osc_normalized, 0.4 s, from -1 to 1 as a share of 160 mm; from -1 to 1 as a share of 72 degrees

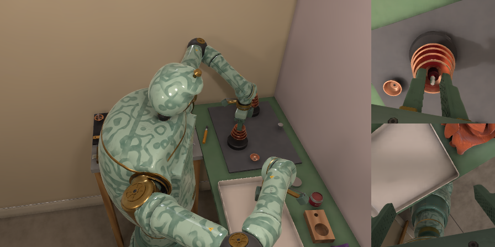R 395 -116 263, 0 0 -100, 0 -100 0, 110. L 296 410 125, 0 0 -100, 16 99 0, 21. Base. Camera 247 -686 1168, -14 71 -69, 98 19 0

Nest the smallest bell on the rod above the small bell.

[0.000, 0.000, 0.000, 0.000, 0.000, 0.000, -1.00, 0.051, -0.018, 0.178, 0.000, 0.000, 0.000, 0.46, 0.000, 0.000, 0.000]
